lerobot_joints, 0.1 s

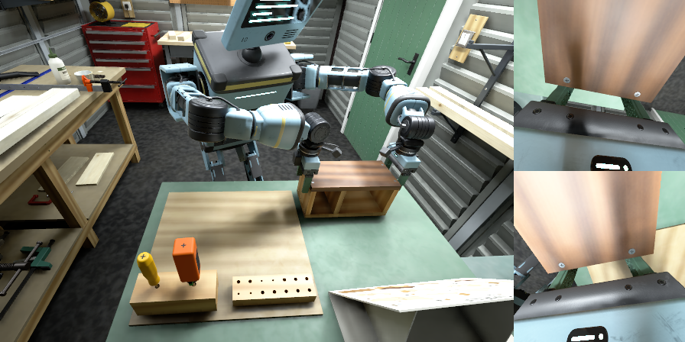R joints 127 7 -101 91 -80 80 16, 464 34 915, -1 0 -100, 91 -40 -1, 80. L joints 128 45 -107 79 -82 82 -81, 593 329 916, 0 1 -100, -92 40 0, 80. Torso joints 393. Base. Camera 941 -423 1461, -68 39 -63, 47 88 4
{"right_j1.pos": 127.4, "right_j2.pos": 6.7, "right_j3.pos": -101.4, "right_j4.pos": 91.0, "right_j5.pos": -79.9, "right_j6.pos": 79.9, "right_j7.pos": 16.2, "right_grip.pos": 73, "left_j1.pos": 128.1, "left_j2.pos": 45.0, "left_j3.pos": -106.6, "left_j4.pos": 79.4, "left_j5.pos": -81.7, "left_j6.pos": 82.4, "left_j7.pos": -80.8, "left_grip.pos": 72, "t1.pos": 393.3, "forward.pos": 0.0, "left.pos": 0.0, "turn_left.pos": 0.0}

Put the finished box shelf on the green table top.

{"right_j1.pos": 127.2, "right_j2.pos": 5.6, "right_j3.pos": -101.3, "right_j4.pos": 89.6, "right_j5.pos": -80.0, "right_j6.pos": 79.6, "right_j7.pos": 15.9, "right_grip.pos": 73, "left_j1.pos": 128.2, "left_j2.pos": 44.5, "left_j3.pos": -106.5, "left_j4.pos": 80.9, "left_j5.pos": -81.5, "left_j6.pos": 82.1, "left_j7.pos": -79.1, "left_grip.pos": 72, "t1.pos": 393.1, "forward.pos": -0.1, "left.pos": 0.0, "turn_left.pos": 0.0}
